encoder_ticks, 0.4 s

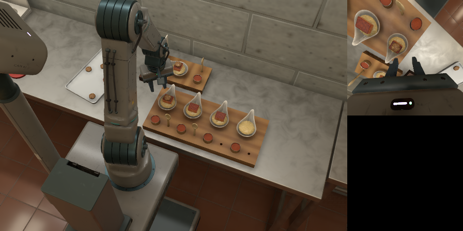R joints -16 17 -9 136 5 27 -37, 400 50 120, 1 -1 -100, -65 76 -1, 38. Torso joints 555. Base. Camera -364 -349 1279, 49 22 -85, 39 -92 -1
1862,2244,1951,3592,2101,2355,1632,38,555,0,0,2048

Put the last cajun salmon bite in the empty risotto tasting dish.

1765,2301,2056,3495,2032,2391,1561,52,555,0,0,2048
